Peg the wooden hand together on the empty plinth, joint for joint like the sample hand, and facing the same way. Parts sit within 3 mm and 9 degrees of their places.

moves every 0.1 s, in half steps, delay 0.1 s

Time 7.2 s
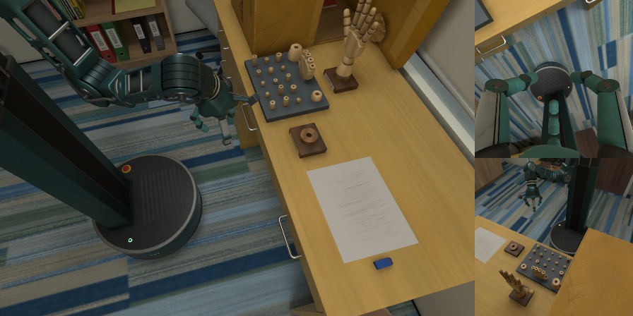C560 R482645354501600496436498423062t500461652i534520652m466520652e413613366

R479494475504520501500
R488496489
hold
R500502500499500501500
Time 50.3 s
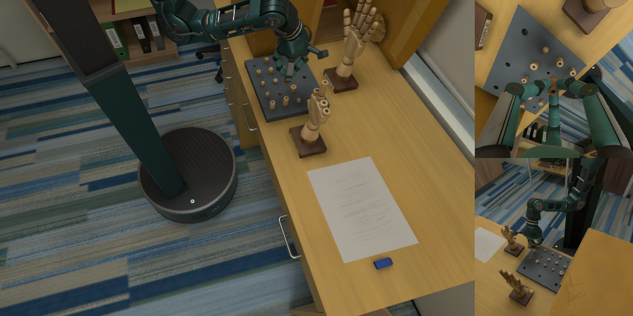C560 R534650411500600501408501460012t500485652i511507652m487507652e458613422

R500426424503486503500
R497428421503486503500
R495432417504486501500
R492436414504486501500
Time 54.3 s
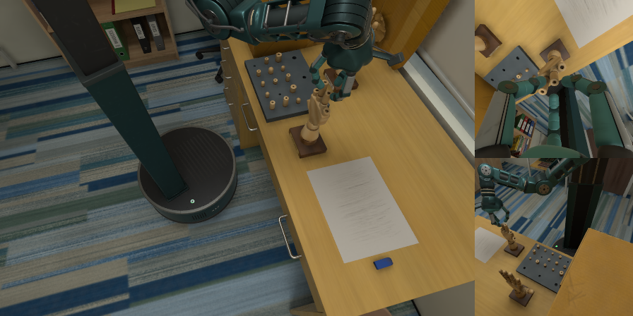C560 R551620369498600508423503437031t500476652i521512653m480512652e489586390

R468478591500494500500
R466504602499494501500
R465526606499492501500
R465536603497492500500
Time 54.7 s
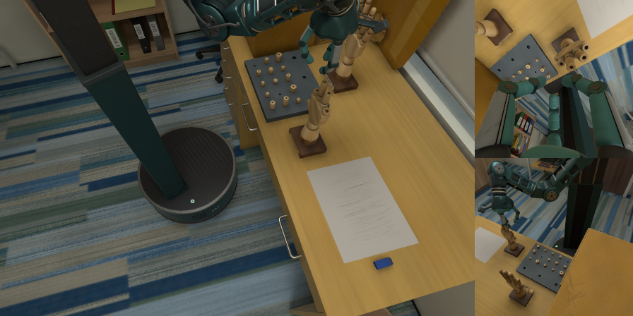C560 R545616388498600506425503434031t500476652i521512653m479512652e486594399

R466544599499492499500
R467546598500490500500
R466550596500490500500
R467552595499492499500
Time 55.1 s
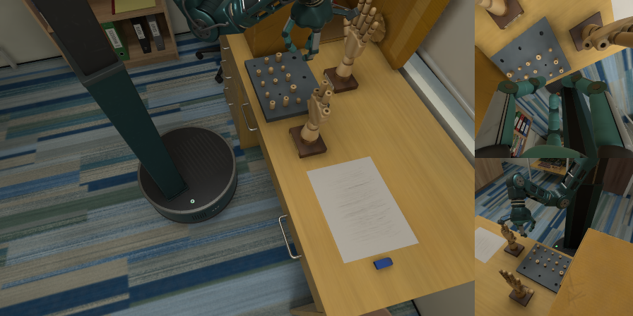C560 R538625408498600505430502429031t500476652i521512653m479512652e477604412

R469556593497492500500
R470556592497492500500
R470558589499492499500
R470562589499492499500
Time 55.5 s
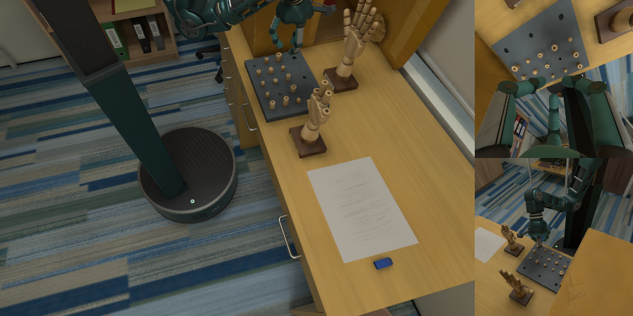C560 R532637427498600502434501425031t500476652i521512653m479512652e466611423

R471566588499490499500
R471568585499490499500
R471572582499492499500
R474574579499492499500
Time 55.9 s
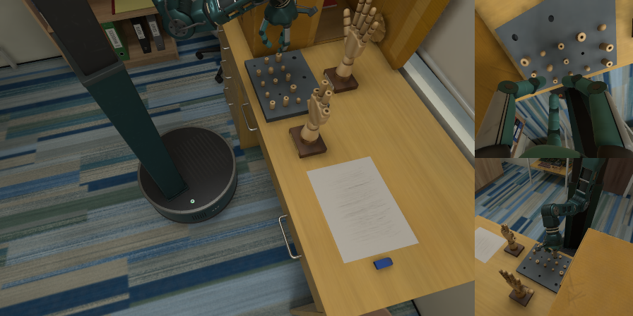C560 R526651445499600500439499421031t500476652i521512653m479512652e455614429

R476576570
R480576557501496499500
R486564539
R492548520
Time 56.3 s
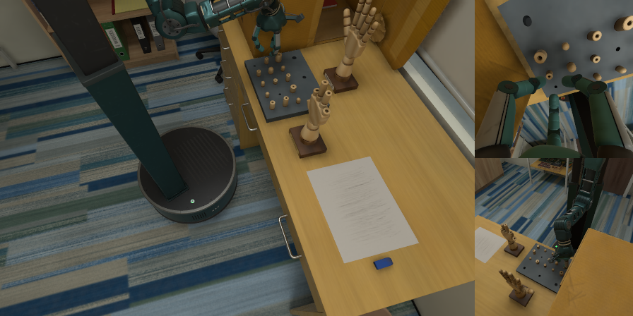C560 R521666459499600499442499419031t500476652i521512653m479512652e448616431

R499526507
hold
hold
hold
hold
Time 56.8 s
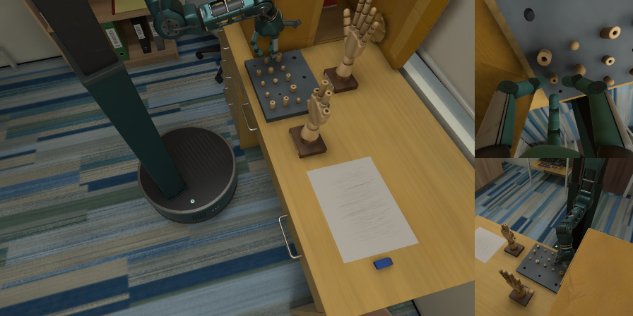C560 R521671460499600500442500419031t500476652i521512653m479512652e446616431

R500518500t500502500i497498500m502499500
R500536500499500499500t500504500i495497500m504498500
R500542500
R500532500t500504500i495497500m504498500
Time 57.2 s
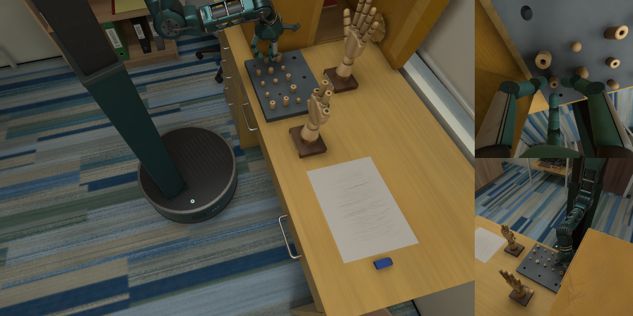C560 R521676460500600499442499419026t500479652i518510653m481511652e446616431

R500518500t500504500i495497500m504498500
Rt500504500i495497500m504498500
Rt500504501i495497500m504498500
Rt500504501i495497500m504498500
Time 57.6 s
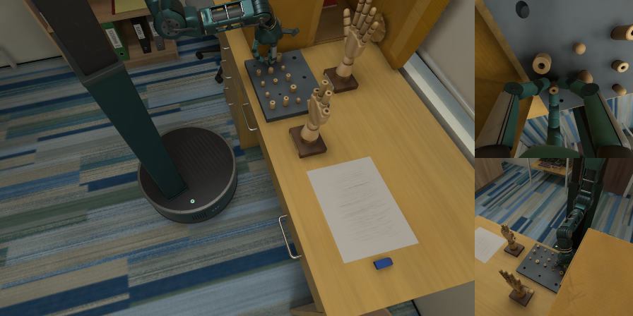C560 R521679461500600499442499419015t500483652i513507653m486508652e446616431

Rt500505500i497498500m504497500
Rt500503498i495497497m504498498
R500498500t500506496i490494494m509495495
R500482500t500510494i485491490m514492491
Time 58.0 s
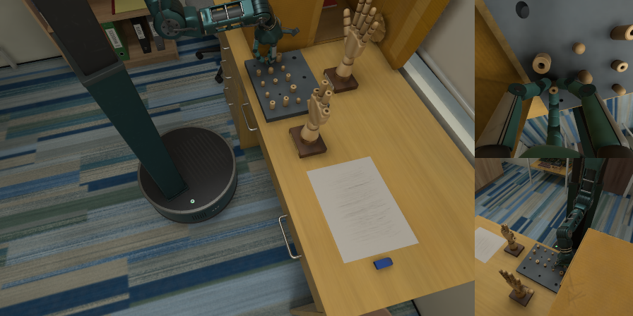C560 R521679460500600499442500419012t500485653i511506653m487508653e446616431

R501464499t500509495i488493492m512493493
R501454496t500508496
R504452487m511494494
R510440471501502501500t500506497i490495495m509495495
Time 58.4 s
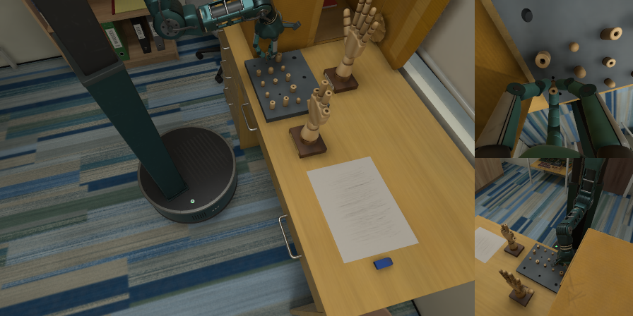C560 R521672460500600499442500419010t500486652i510506652m488507652e446616431

R518426451501506501500
R524422435501508501500t500507497
R525424425501512501500t500508496i488493493m511494494
R526426421501514501500t500509496i487492492m512493493
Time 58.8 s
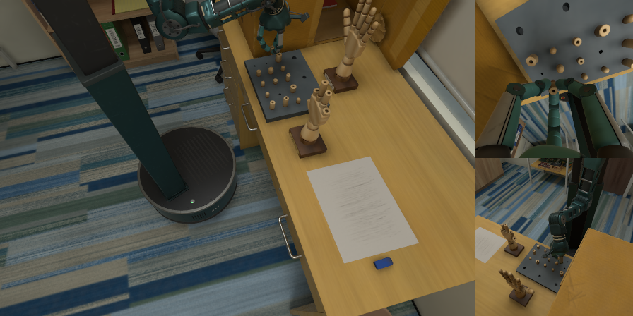C560 R525657449500600501439501421011t500486652i510506653m488507652e449615430

R526428418501514501500t500510495m513493492
R529434415502514504500
R530436414502514504500i486492492
R530438414501514501500
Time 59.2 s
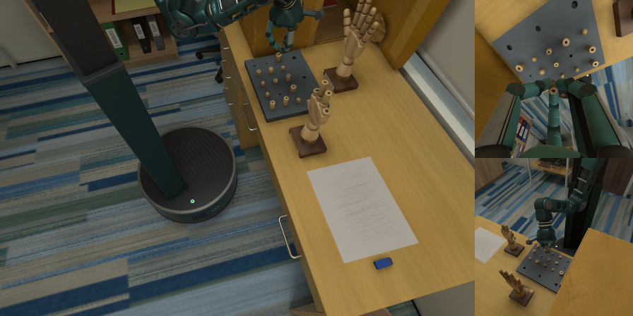C560 R530642432499600503431501428010t500486652i510506652m488507652e458614427

R529438412501514501500t500506497i490494494m509495495
R530440411501514501500
R532442409501514501500
R530446408501514501500
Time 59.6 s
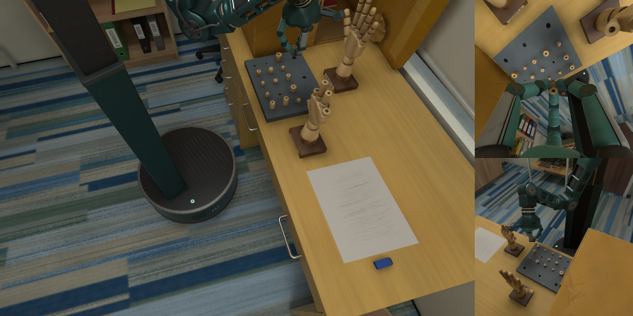C560 R536630414499600505424502435010t500486652i510506652m488507652e470609419

R531446407501514501500
R533448405501514501500
R533452405501514501500
R533456405501512501500
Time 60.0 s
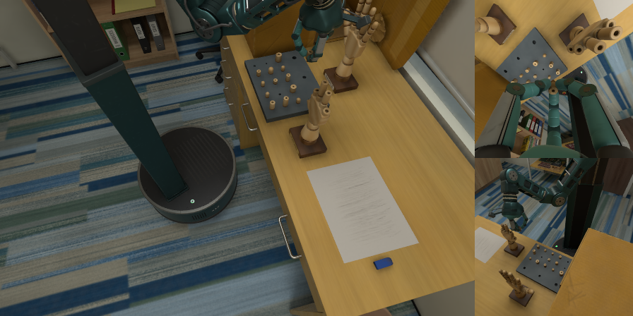C560 R543619395498600507418502443010t500486652i510506652m488507652e480601407

R533460402501512501500
R533472402501510501500
R530488411500508500500t500508497i489494494m510494495
R521510438t500509496i488493493m512493494
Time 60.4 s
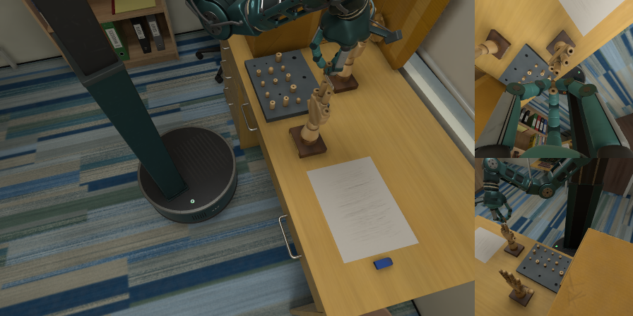C560 R550612375497600509413502450010t500486652i510506652m488507652e488589394

R511524467t500510496i487492492m513492493
R504520490t500510495
Rt500508496i489493493m511494494
R500500500t500506497i491494495m509495495
